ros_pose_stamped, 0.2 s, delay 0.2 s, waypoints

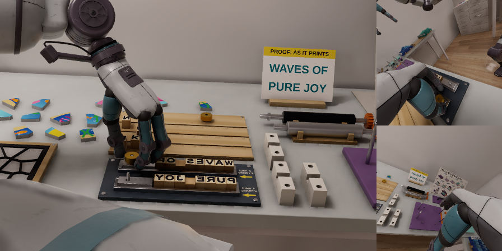R 774 -386 313, 0 0 -100, 100 0 0, 119, tips 21 -14 152, 30 130 154, 6 130 155. L 733 100 43, -1 1 -100, 17 98 1, 32, tips 22 -31 153, 34 -84 154, 8 -83 154. Camera 26 -273 502, 84 32 -45, 37 -93 5
right_pose: {position: {x: 0.7739, y: -0.3858, z: 0.3132}, orientation: {x: 0.707, y: 0.707, z: 0.000, w: 0.000}}
right_gripper: {position: 0.1190}
right_thumb: {thumb_x: 0.0213, thumb_y: -0.0136, thumb_z: 0.1519}
right_index: {index_x: 0.0300, index_y: 0.1296, index_z: 0.1536}
right_middle: {middle_x: 0.0057, middle_y: 0.1303, middle_z: 0.1545}
left_pose: {position: {x: 0.7333, y: 0.1003, z: 0.0435}, orientation: {x: -0.087, y: -0.996, z: -0.005, w: 0.003}}
left_gripper: {position: 0.0324}
left_thumb: {thumb_x: 0.0215, thumb_y: -0.0310, thumb_z: 0.1530}
left_index: {index_x: 0.0336, index_y: -0.0843, index_z: 0.1545}
left_middle: {middle_x: 0.0085, middle_y: -0.0833, middle_z: 0.1537}

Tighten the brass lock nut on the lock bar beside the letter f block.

right_pose: {position: {x: 0.7733, y: -0.3855, z: 0.3135}, orientation: {x: 0.707, y: 0.707, z: 0.000, w: 0.000}}
right_thumb: {thumb_x: 0.0212, thumb_y: -0.0135, thumb_z: 0.1519}
left_pose: {position: {x: 0.7334, y: 0.1003, z: 0.0555}, orientation: {x: -0.087, y: -0.996, z: -0.003, w: -0.006}}
left_gripper: {position: 0.0327}
left_thumb: {thumb_x: 0.0216, thumb_y: -0.0307, thumb_z: 0.1530}
left_index: {index_x: 0.0334, index_y: -0.0840, index_z: 0.1545}
left_middle: {middle_x: 0.0094, middle_y: -0.0848, middle_z: 0.1546}
